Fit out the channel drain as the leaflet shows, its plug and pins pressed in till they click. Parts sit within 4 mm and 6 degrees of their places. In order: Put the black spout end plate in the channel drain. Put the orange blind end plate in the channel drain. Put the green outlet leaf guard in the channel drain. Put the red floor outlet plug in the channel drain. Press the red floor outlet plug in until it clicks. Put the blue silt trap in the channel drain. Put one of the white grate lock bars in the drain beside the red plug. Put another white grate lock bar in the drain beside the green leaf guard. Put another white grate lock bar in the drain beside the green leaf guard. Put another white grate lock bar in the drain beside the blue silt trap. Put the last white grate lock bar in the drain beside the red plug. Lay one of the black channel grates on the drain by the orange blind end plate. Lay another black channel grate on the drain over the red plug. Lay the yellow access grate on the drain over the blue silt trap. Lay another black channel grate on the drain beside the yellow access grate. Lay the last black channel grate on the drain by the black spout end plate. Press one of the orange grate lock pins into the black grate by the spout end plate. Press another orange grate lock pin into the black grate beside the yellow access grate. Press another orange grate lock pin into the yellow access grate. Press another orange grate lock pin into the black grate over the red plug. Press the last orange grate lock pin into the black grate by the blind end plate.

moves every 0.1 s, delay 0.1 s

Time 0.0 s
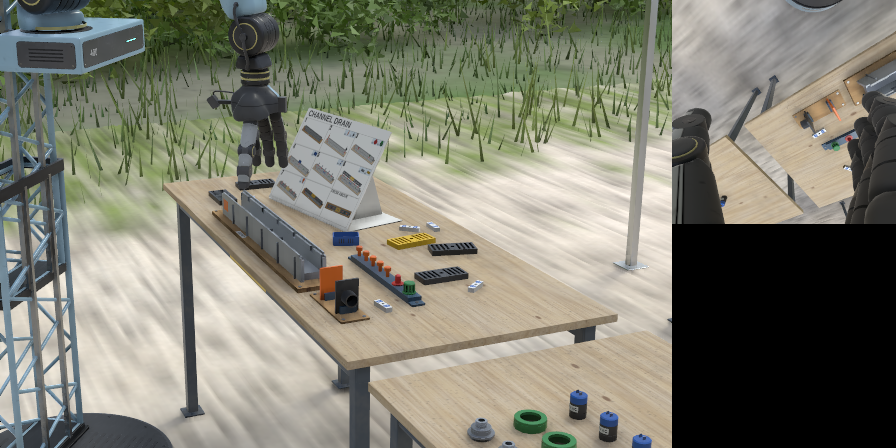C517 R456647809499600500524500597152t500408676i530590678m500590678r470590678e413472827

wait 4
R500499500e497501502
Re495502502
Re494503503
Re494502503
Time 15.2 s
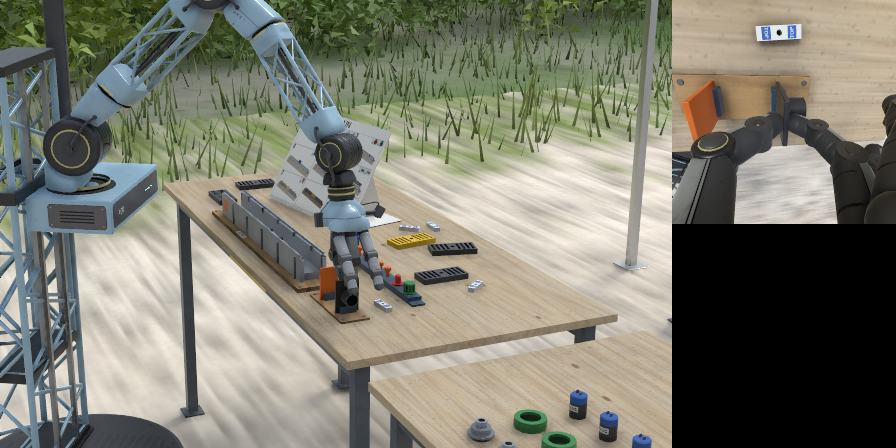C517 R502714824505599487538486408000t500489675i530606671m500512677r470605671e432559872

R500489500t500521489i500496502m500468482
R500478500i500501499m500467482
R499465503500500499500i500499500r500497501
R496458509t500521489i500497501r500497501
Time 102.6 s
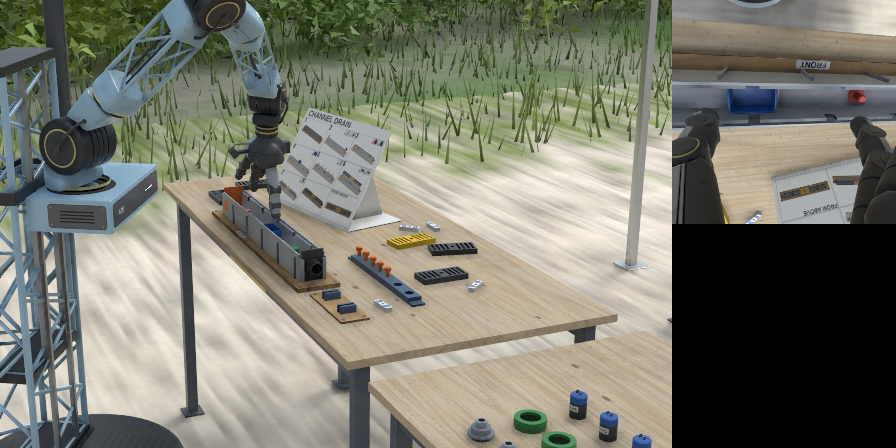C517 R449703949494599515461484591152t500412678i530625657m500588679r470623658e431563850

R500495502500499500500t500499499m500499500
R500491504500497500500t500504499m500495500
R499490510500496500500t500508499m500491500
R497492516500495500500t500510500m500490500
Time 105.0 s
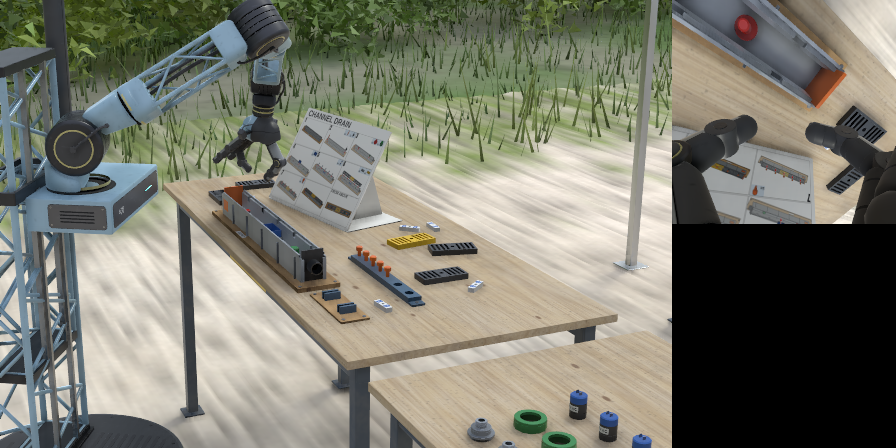C517 R439703999487599508418485555044t500464660i530625657m500531660r470623658e452587902

R495507531501491499500t500496502i500499500m500499500r500502498e504518528
R495508531501492500500t500497498m500504501r500503497e504520527
R495508531501492500500t500498497i500502498e503520527
R495509531500492499500t500500499m500501501
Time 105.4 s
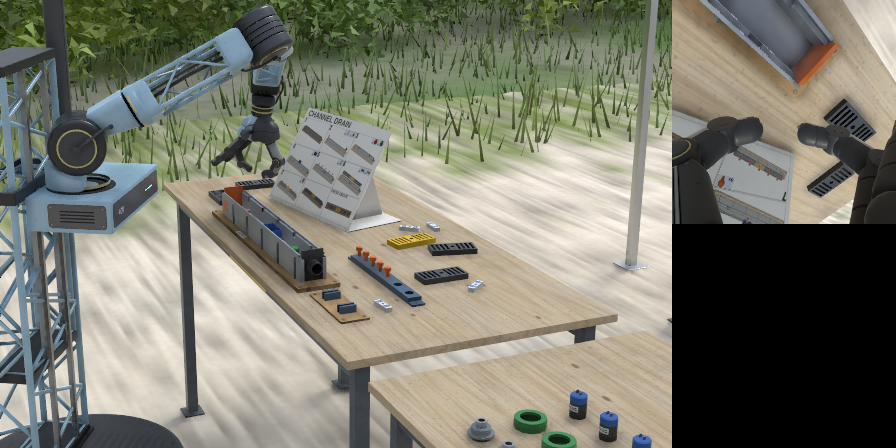C517 R438706999487599506412485545037t500465660i530621661m500526659r470621661e454593910

R495510530500491499500t500509498i500502498m500485494r500501499
R495512530500491500500t500498500i500504496m500501501r500504496
R495514529501492500500t500500499r500504496
R496516528501492499500t500498500i500505496
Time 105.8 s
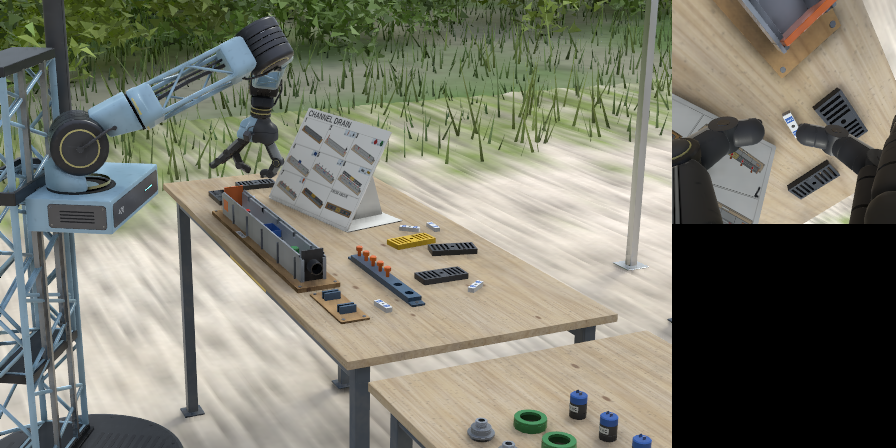C517 R435711999486599504407485533032t500468658i530619662m500524658r470620661e453603926

R496518526501492499500
R496520524500492499500i500505496m500502500e497524526
R497522519500492500500
R497522514501493500500
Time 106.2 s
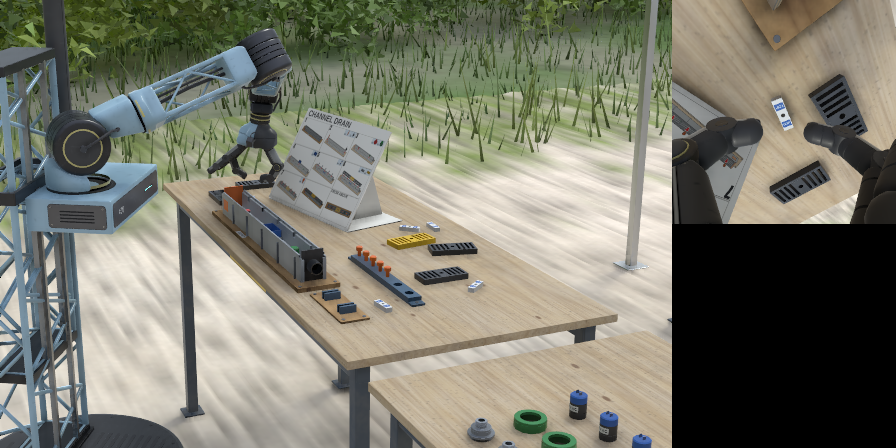C517 R434718999486599503403486522040t500467658i530624657m500530660r470620661e452612936

R499520508501494499500
R499518504501495499500
R500514501
R500511499
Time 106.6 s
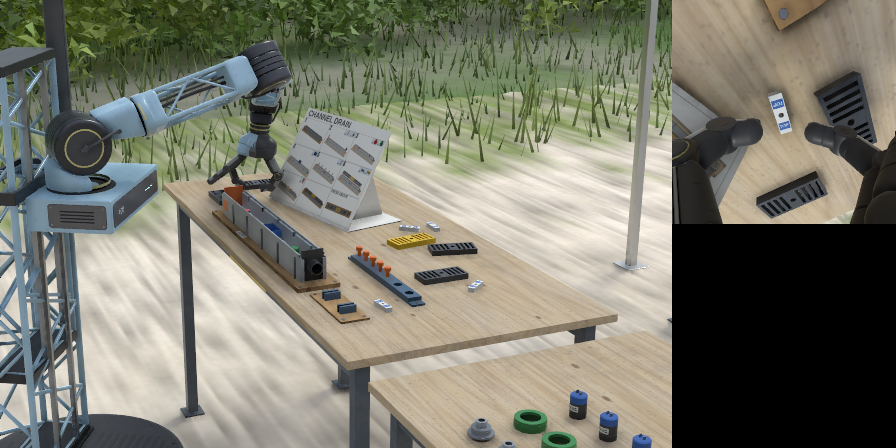C517 R433726999486599502402486514040t500467658i530623658m500531660r470620661e451617939

hold
R499502500
hold
hold
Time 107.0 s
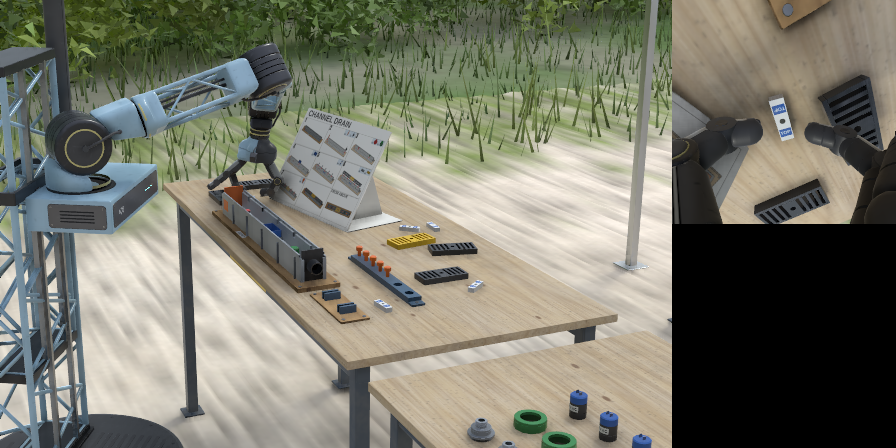C517 R433729999486599502402486514040t500467658i530623659m500531660r470620661e452618940

R499505500t500505500m500496500
R498510501499500500500t500506500m500495500
R498512502m500495500
R499510502t500504500m500495500e501510503
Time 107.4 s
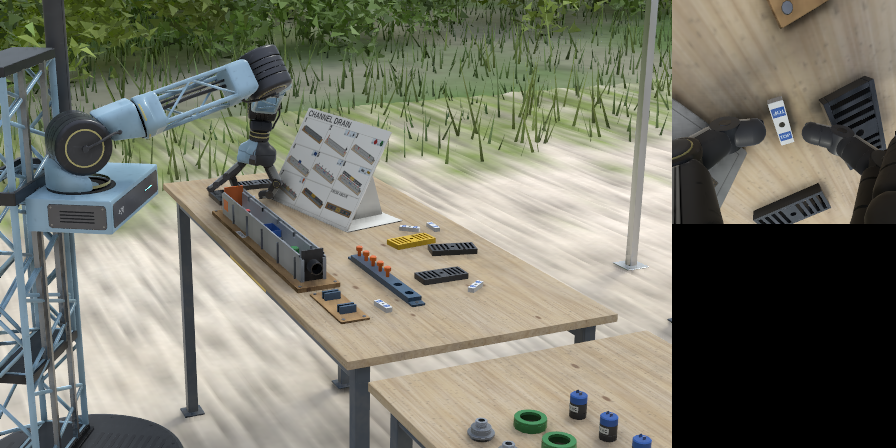C517 R433731999486599502402486514033t500471658i530623659m500527660r470620661e451619940

R500508500m500495500e502508500
R500506499t500502500m500495500
R499503500t500503500m500495500
Rm500495500
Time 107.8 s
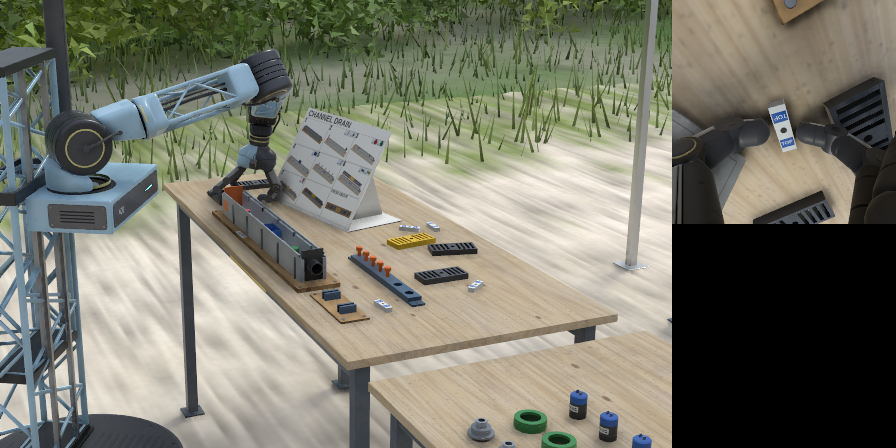C517 R433734999487599502402486514024t500474657i530623659m500522660r470620661e452622941

Rt500503501m500495500
Rt500503501m500495500
Rt500504500m500495500
Rt500504500m500495500
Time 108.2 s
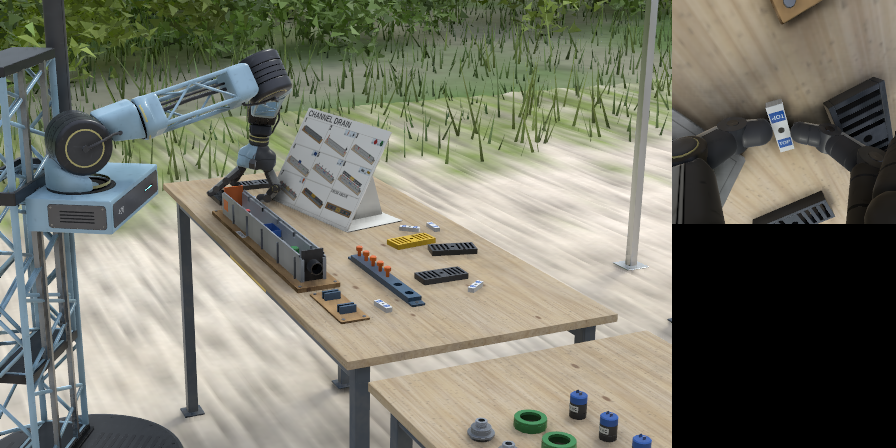C517 R433734999487599502402487514015t500477658i530623659m500516660r470620661e452622942

Rt500499500m500499499
Rt500501499i500500499m500497497r500503497
Rt500503498i500496503m500494496r500499501
Ri500492506m500493496r500495504
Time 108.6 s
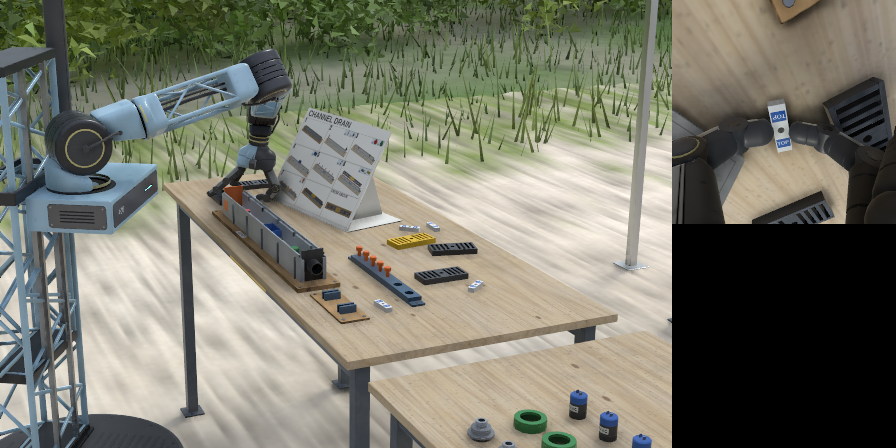C517 R432734999487599502402487514013t500478657i530621660m500515659r470620662e451622942

Rt500504499i500493506m500493498r500493505
Ri500495504r500492506
Rt500505499i500497502r500492506
Rm500493497r500492505
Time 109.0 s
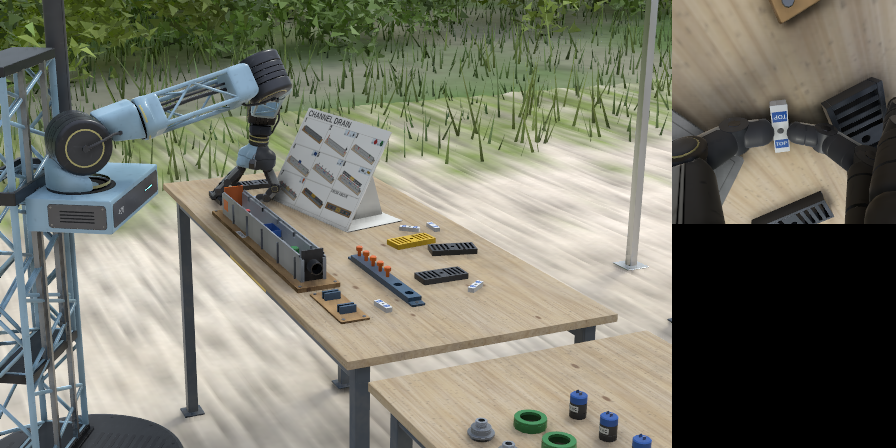C517 R432734999486599502402486514011t500478657i530611669m500513659r470615666e452622941

Rt500506498r500494504
Ri500497502
Rt500505498i500497502r500492505
hold
hold
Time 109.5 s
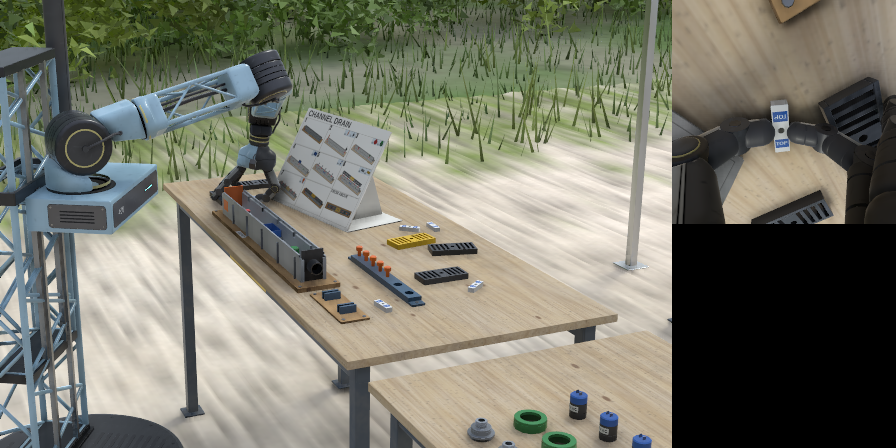C517 R432734999485599502402485514011t500479658i530607671m500513659r470612667e452622941

Ri500505496r500505496
hold
Rr500505496
Ri500505496r500505496
Ri500504497r500505496
